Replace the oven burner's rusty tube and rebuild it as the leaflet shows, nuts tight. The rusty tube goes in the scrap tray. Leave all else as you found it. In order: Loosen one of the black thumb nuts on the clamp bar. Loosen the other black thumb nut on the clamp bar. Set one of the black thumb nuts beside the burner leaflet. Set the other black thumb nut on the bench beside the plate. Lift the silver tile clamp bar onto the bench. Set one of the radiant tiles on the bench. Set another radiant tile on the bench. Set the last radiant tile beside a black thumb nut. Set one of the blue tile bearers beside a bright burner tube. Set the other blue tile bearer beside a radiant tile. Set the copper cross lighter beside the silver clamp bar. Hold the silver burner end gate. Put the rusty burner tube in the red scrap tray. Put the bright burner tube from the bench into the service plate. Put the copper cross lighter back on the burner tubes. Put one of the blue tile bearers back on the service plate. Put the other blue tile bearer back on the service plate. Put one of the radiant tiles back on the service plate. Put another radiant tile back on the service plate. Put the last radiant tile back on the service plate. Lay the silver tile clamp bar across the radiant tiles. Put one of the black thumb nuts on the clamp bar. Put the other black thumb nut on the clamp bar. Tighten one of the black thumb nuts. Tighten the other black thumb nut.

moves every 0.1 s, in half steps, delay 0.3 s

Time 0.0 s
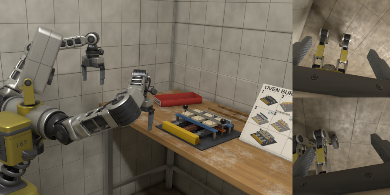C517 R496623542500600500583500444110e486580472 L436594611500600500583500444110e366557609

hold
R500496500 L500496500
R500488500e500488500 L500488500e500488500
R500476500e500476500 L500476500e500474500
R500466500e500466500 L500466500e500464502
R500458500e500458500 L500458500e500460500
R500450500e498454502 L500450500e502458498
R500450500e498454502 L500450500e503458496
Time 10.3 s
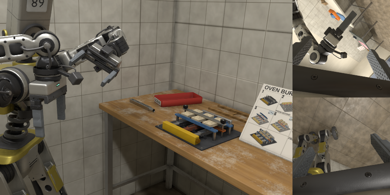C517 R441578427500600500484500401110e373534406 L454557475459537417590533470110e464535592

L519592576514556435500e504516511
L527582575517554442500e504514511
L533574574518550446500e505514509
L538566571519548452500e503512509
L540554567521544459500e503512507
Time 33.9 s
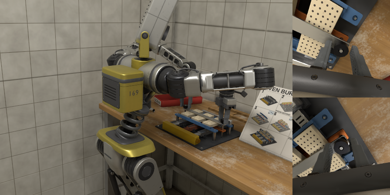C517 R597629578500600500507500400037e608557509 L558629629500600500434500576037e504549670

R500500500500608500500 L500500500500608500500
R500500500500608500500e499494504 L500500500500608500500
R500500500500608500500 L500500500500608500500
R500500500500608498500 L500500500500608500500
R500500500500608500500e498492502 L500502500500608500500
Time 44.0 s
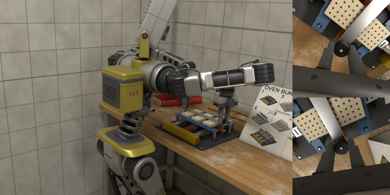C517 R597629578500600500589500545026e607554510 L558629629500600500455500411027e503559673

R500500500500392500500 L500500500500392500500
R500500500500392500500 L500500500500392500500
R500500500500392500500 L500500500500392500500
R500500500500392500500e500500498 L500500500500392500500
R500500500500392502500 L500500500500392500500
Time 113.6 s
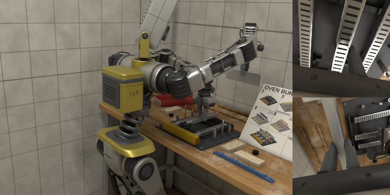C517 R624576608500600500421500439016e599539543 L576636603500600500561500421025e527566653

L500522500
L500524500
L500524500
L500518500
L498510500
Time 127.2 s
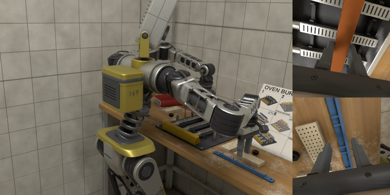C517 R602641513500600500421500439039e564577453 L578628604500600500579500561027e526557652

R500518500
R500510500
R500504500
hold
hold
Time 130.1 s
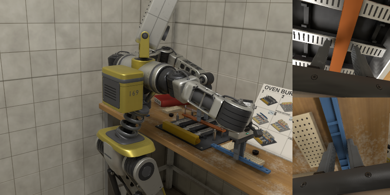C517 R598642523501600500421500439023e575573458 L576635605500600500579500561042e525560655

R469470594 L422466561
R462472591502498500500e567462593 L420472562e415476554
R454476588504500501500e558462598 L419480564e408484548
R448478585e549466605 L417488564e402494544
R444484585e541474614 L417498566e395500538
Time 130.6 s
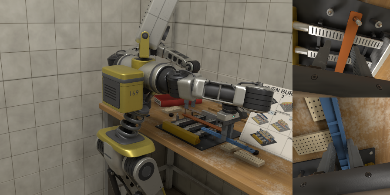C517 R590635549499600500421500439023e598564481 L557624620501600500579500561039e504552671

R444490585e532478622 L417502566e392510530
R448492587500500500500e519482624 L417506564e387518525
R454492590e507486623 L417510566e384522515
R460490587500500500500e497490611 L417510564
R467492580498500500500e488494601 L416510562
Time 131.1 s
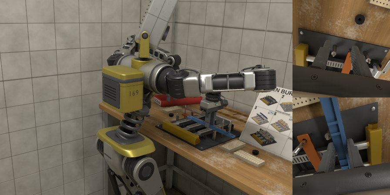C517 R576631573500600501421500439023e608556514 L535622638501600500579500561039e474553681

R476498561 L416510562502500502500
R486504538 L416510562
R495504517 L416510560
L418508562
L421510563
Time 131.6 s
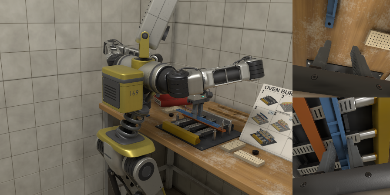C517 R567630594500600500421500439023e606556538 L511624656500600500579500561039e440563678

L426512557
L445516542
L467516529
L486510514
hold
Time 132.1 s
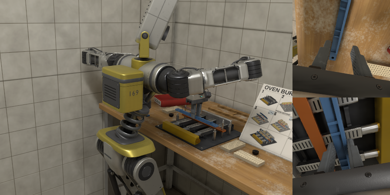C517 R566631595500600500421500439023e606556538 L490627671500600500579500561039e417573664

hold
hold
R498504500 L500514500
R498510498500498500500 L500530500
R498514498 L500548500e502506500
R498514500 L500560500
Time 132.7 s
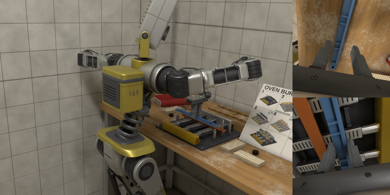C517 R567631595500600500421500439023e606556538 L487630674500600500579500561039e416574663

R498516500 L500562500500502498500
R500516500 L500556500
R500512500 L500542500
R500506500 L500528500
R498502500 L500518500
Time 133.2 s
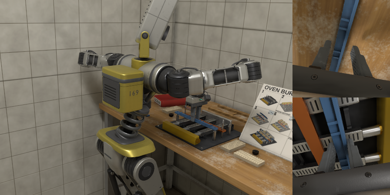C517 R566636595500600500421500439023e607559539 L487644674500600500580500560039e418573664

L500510500
L500504500
hold
hold
L500500500500500500460
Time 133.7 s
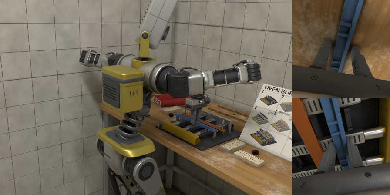C517 R566637595500600500421500439023e606560540 L487651674500600500580500560039e419573666

hold
hold
hold
hold
hold
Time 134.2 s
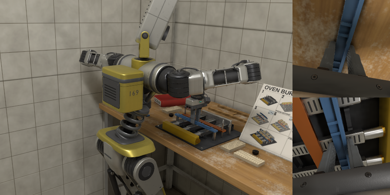C517 R566637595500600500421500439023e606560540 L487651674500600500580500560023e419573666

R500500498500500500516 L505484497
L511468494
L535458483500498500500
R500500500 L559458471
L575460461500498500500
R500498500 L583464458500496500500
R500482500 L586466457500496500500
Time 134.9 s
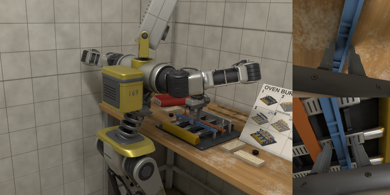C517 R566637595500600500421500439039e606560539 L494643670500600500579500561023e424571670

R502466498 L586466457
R508464485 L584464454498498498500
R517470470 L581462450
R532482448 L577464445
R545494430500500500526e508492408 L574466439
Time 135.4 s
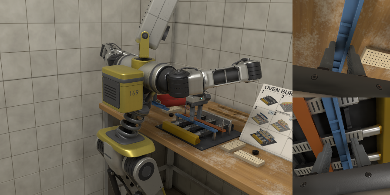C517 R567632594500600500421500439039e607557537 L518634658500600500577500564023e451563681

R553502419 L571468432e600470493
R555502417 L568470429e599470485
R556504415 L569472432500502498500e596478478
R557506418 L571478434500504500500e596480470
R557508418 L578482441500504500500
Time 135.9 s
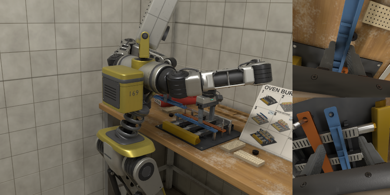C517 R579630575500600500421500439065e608556511 L538625641500600500577500564023e480555681

R559510418 L587484451502502500500
R559512420 L590492457
R559514420 L593500462502502500500
R559514420 L591510463
R557514420 L589516463
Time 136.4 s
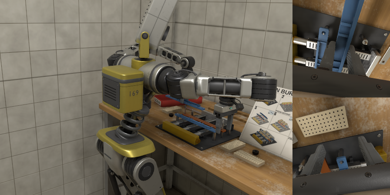C517 R595632552500600501421500439065e598563481 L561622625499600501578500562023e507553670

R556514424 L585522462498502498500
R551514431 L576526465
R536518451 L553526474499500496500
R521518471 L530524486
R508510487 L512514498
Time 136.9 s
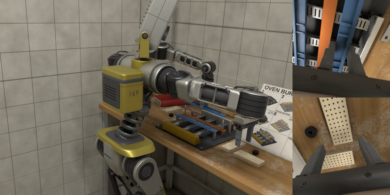C517 R611636531500600500421500439065e584570465 L584627614499600500579501561023e526559653

R503504496 L504502501
hold
hold
R500510500 L500504500500502500500
R500524502 L502510500
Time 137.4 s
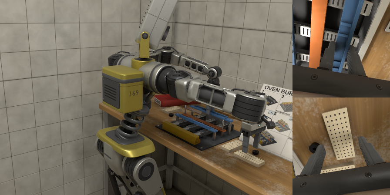C517 R614639527500600500421500439065e582571463 L589631612500600500579500561023e529562650

R500534502 L502514500
R500538500 L500516500
R500534500 L500516500
R500524500 L500514500
R500514500 L500510500
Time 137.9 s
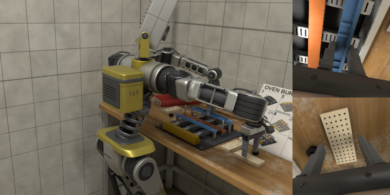C517 R614646527500600500421500439065e584571464 L589634612500600500579500561023e529564650

R500510500 L500506500
L500502500
hold
hold
R500500500500500500460
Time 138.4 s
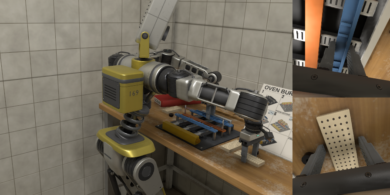C517 R614650527500600500421500439065e585571465 L589638612500600500579500561023e529566649

R500500500500500500460
R498500500500500500460
R498500500500500500490
R500500500500500500490
R500500500500500500490
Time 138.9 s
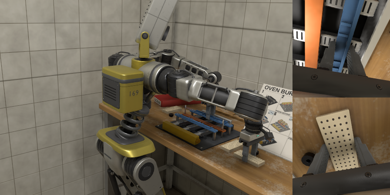C517 R614650527500600500421500439049e585571465 L589638612500600500579500561023e529566649

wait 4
L500500500500500500516
hold
hold
hold
R498490502500498500500
R497472506500496500500
R491462519500488500500
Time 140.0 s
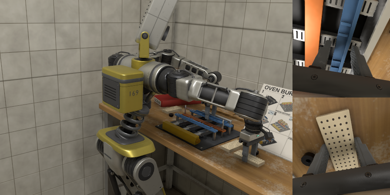C517 R614650527500600500421500439049e585571466 L589637612500600500579500561039e529566649

R482462536500478500500
R477464547500470500500 L500490500
R474470553500466500500 L500472500
R473472557500464500500 L495464507500504500500
R471472556500464500500 L489468517500512500500
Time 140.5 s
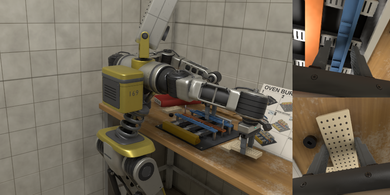C517 R610641534500600500432500427049e587570468 L589637612500600500579500561039e529565649

R471470556500466500500e532478541 L484478528500520500500
R471468556500464500500e533472548 L476490539500528500500
R471466554500464500500 L471498546500532500526
R472464552500464500500 L470502548500534500500
R474464553500464500500 L471502546500534500500
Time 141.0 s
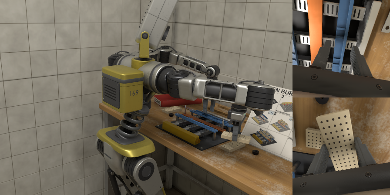C517 R603633550501600500461500408049e596564479 L585630618500600500587500548039e525561655

R476464553500466500500 L468502548500534502500e465494533
R475468555500466500500 L466502547500534502500
R472474561500464500500 L466502547500534500500
R470482566502464502500 L464504549500534500500
R469492572502464502500 L464504549500534500500
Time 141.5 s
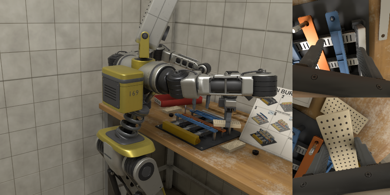C517 R595624564501600500494500400049e603558494 L577630631500600500598500517065e515560665

R466500578500464500500e514484591 L464504547502534500500
R465506580500464500500e507484596 L464506549502534502500
R466510576500466500500e502494591 L464506549500534502500
R467514570502466500500 L464508547500534500500
R470518564502466500500 L464510547500534500500
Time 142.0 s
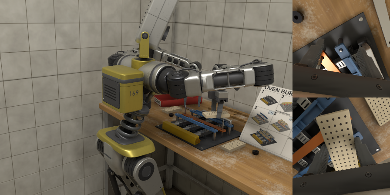C517 R586622585501600500529499404049e608554518 L567631645500600500599500484065e502561674

R475520557500466500500 L462510547500534500500
R481522546500472500500 L464508547500534500500
R485522530502480500500 L465508545500534500500
R492516515502488500500 L465508545500536502500
L465508545502536502500
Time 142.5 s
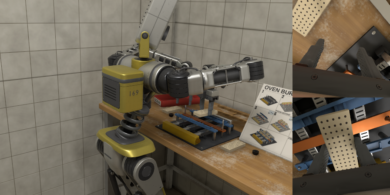C517 R578627602500600499557499418049e607557537 L557634658501600500588499453065e489563680

L467510545502532500500
R500500500 L467510541500532500500
L472512534500526500500e473498504
L480516523500518500500e479502503
L490512515500510500500e488506502
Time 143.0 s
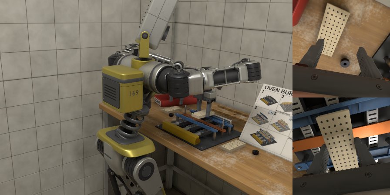C517 R577630603500600500561500421049e606558539 L547636671500600500568500427065e478565682

L497506506500504500500e500502500
hold
hold
hold
hold
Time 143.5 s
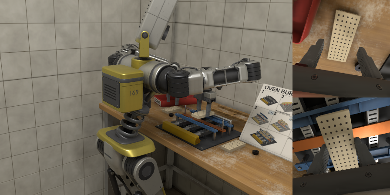C517 R577630604500600500561500421049e606558539 L545639674500600500561500421065e475565683

R502506500 L500512500
R502514502 L498524500
R502518502 L498536500
R500520500 L500540500
R500516498 L500534498500502500500
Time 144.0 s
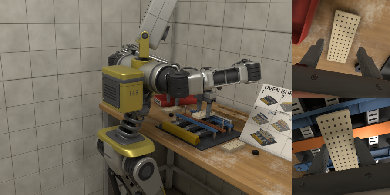C517 R578631604500600500561500421049e606559540 L544641674500600500561500421065e476566683

R500510500 L500524500
L500516500
L500510500
hold
hold
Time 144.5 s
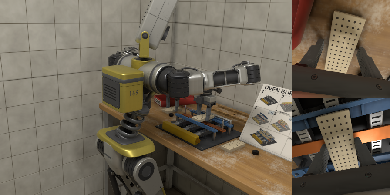C517 R578635604500600500561500421049e606561540 L544650674500600500560500420065e477570683

L500500500500500500460
L500500500500500500460
L500500500500500500460
L500500500500500500490
L500500500500500500490
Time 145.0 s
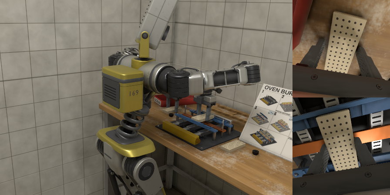C517 R578635604500600500561500421049e606561540 L544650674500600500560500420049e477570683

L500500500500500500490
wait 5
R500500500500500500516
hold
hold
hold
L500490498
L501474496
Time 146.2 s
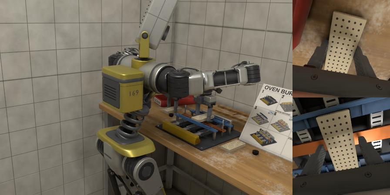C517 R578635604500600500561500421065e606561540 L544650674500600500560500420049e477570683

R500490500 L507456483
R500474498 L516446462
R504462490 L523442445
R508460475 L529442432
R517466454 L530444426e544470489
R527472431 L530446424e549470485
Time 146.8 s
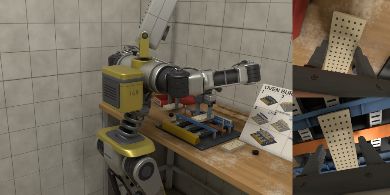C517 R578631604500600500561500421065e607559539 L547640668500600500561500420049e479565682

R533480418 L532450424e551472482
R540490413e501496401 L535458420e556476476
R544502414 L537466419e561478473
R547514416 L539474417
R551524419 L539484417
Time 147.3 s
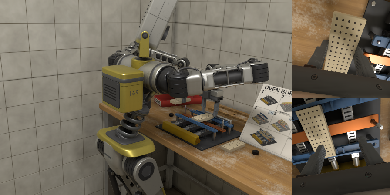C517 R584623587500600501561500421065e608556516 L555626647500600500560500420049e493558678

R552532423 L537496419
R549540431 L529512430500498500500
R548546439 L514528448
R538544453498500500500 L503536468
R522536473 L498536486
